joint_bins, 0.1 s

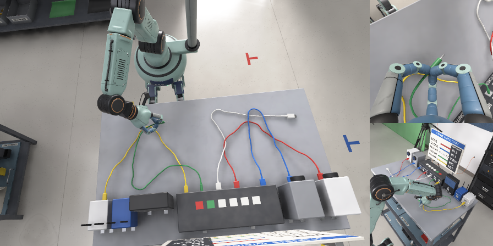R joints 15 5 99 34 75 -58, 451 15 41, -1 50 -87, 86 45 24, 1, tips 0 -10 133, 5 3 129, -7 7 133. Torso joints 20. Base. Camera 846 165 948, -39 -3 -92, 8 99 -7

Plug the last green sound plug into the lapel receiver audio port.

125 120 138 132 114 148 0 128 129 127 127 128 127 129 127 126 128 128 128 128
